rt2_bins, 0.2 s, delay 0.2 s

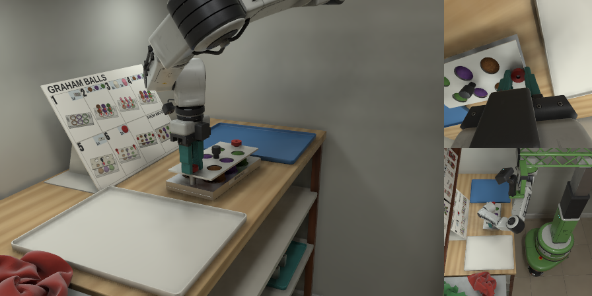R 596 107 72, 0 -1 -100, 21 98 -1, 29. Base. Camera 128 958 448, 39 -86 -32, -91 -41 -1

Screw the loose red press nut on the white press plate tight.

0 128 128 128 128 128 194 136 128 128 128
